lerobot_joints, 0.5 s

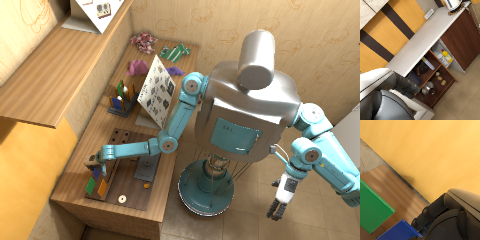R joints 36 5 64 70 -43 -56 26, 388 -630 105, 0 0 -100, 15 -99 0, 0, tips 15 38 124, 24 52 126, 6 53 125. L joints 79 43 -50 137 66 -115 76, 376 171 473, 0 0 -100, -100 0 0, 96, tips 15 12 123, 21 -106 124, 4 -106 125. Torso joints 464. Base. Camera 722 -114 1271, -56 -14 -82, -33 94 7
{"right_j1.pos": 35.7, "right_j2.pos": 5.0, "right_j3.pos": 63.9, "right_j4.pos": 70.1, "right_j5.pos": -42.7, "right_j6.pos": -56.4, "right_j7.pos": 25.6, "right_grip.pos": 0, "right_thumb_x.pos": 15.1, "right_thumb_y.pos": 38.0, "right_thumb_z.pos": 124.3, "right_index_x.pos": 24.3, "right_index_y.pos": 51.9, "right_index_z.pos": 125.8, "right_middle_x.pos": 6.4, "right_middle_y.pos": 52.6, "right_middle_z.pos": 124.7, "left_j1.pos": 79.3, "left_j2.pos": 42.9, "left_j3.pos": -49.9, "left_j4.pos": 137.3, "left_j5.pos": 66.3, "left_j6.pos": -115.1, "left_j7.pos": 76.3, "left_grip.pos": 100, "left_thumb_x.pos": 15.2, "left_thumb_y.pos": 12.0, "left_thumb_z.pos": 123.1, "left_index_x.pos": 21.2, "left_index_y.pos": -105.7, "left_index_z.pos": 124.2, "left_middle_x.pos": 4.1, "left_middle_y.pos": -106.2, "left_middle_z.pos": 125.3, "t1.pos": 463.7, "forward.pos": 0.0, "left.pos": 0.0, "turn_left.pos": 0.0}

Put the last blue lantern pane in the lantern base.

{"right_j1.pos": 37.9, "right_j2.pos": 3.5, "right_j3.pos": 63.3, "right_j4.pos": 79.3, "right_j5.pos": -44.3, "right_j6.pos": -64.3, "right_j7.pos": 23.4, "right_grip.pos": 0, "right_thumb_x.pos": 16.0, "right_thumb_y.pos": 51.5, "right_thumb_z.pos": 119.5, "right_index_x.pos": 22.1, "right_index_y.pos": 43.9, "right_index_z.pos": 123.0, "right_middle_x.pos": 5.3, "right_middle_y.pos": 46.8, "right_middle_z.pos": 121.9, "left_j1.pos": 79.3, "left_j2.pos": 42.9, "left_j3.pos": -49.9, "left_j4.pos": 137.3, "left_j5.pos": 66.3, "left_j6.pos": -115.1, "left_j7.pos": 76.3, "left_grip.pos": 100, "left_thumb_x.pos": 15.2, "left_thumb_y.pos": 12.0, "left_thumb_z.pos": 123.1, "left_index_x.pos": 21.2, "left_index_y.pos": -105.7, "left_index_z.pos": 124.2, "left_middle_x.pos": 4.1, "left_middle_y.pos": -106.2, "left_middle_z.pos": 125.3, "t1.pos": 463.8, "forward.pos": -0.2, "left.pos": 0.0, "turn_left.pos": 0.0}
